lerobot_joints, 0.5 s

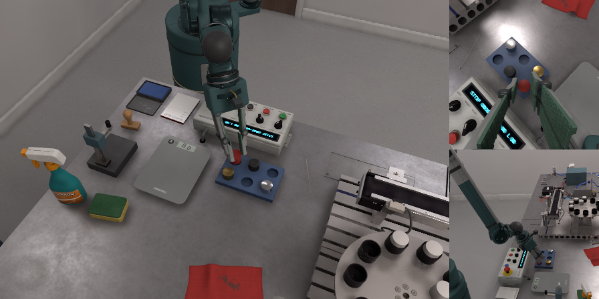R joints 15 19 161 7 65 164, 613 -121 76, 44 0 -90, -1 -100 0, 32. Torso joints 138. Camera 1235 -406 936, -58 23 -78, 38 93 0
{"j1.pos": 15.0, "j2.pos": 18.9, "j3.pos": 161.3, "j4.pos": 7.1, "j5.pos": 65.1, "j6.pos": 164.2, "grip.pos": 19, "t1.pos": 137.8}

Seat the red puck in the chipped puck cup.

{"j1.pos": 11.6, "j2.pos": 12.2, "j3.pos": 146.3, "j4.pos": 6.3, "j5.pos": 64.3, "j6.pos": 165.9, "grip.pos": 0, "t1.pos": 137.9}
